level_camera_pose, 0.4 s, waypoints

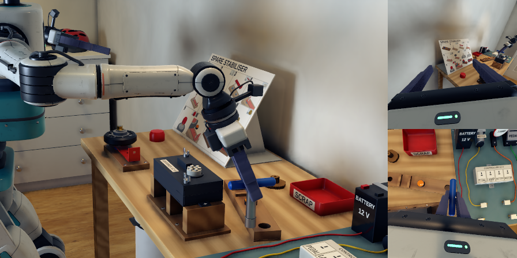R 130 445 1073, 40 91 8, 17 1 -99, 20. L -333 290 1980, 93 17 -34, -29 -24 -93, 128. Base. Camera 560, 0 28 96, 100 -2 0
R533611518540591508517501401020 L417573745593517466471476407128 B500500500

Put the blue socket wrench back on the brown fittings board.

R539612523540591508517501401000
